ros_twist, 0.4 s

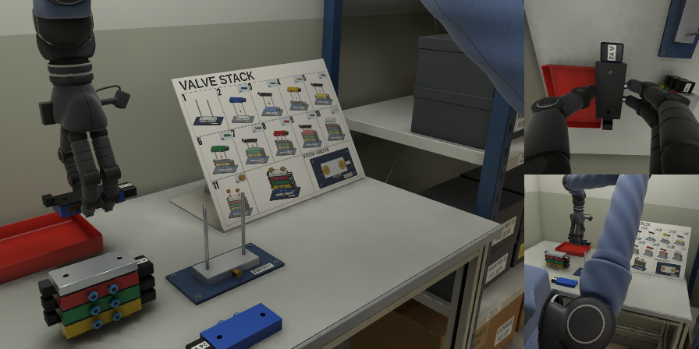R 824 -28 121, -1 0 -100, -99 17 1, 48, tips 0 -35 176, 15 35 178, -15 35 178. Base. Camera 152 331 427, 61 -71 -36, -76 -65 0

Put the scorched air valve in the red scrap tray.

twist: {linear: {x: 0.178, y: 0.106, z: -0.086}, angular: {x: 0.00, y: 0.00, z: 0.00}}
gripper: {position: 0.033}
thumb: {thumb_x: 0.000, thumb_y: 0.000, thumb_z: 0.000}
index: {index_x: 0.000, index_y: 0.000, index_z: 0.000}
middle: {middle_x: 0.000, middle_y: 0.000, middle_z: 0.000}
cmd_vel: {linear: {x: 0.000, y: 0.000}, angular: {z: 0.000}}
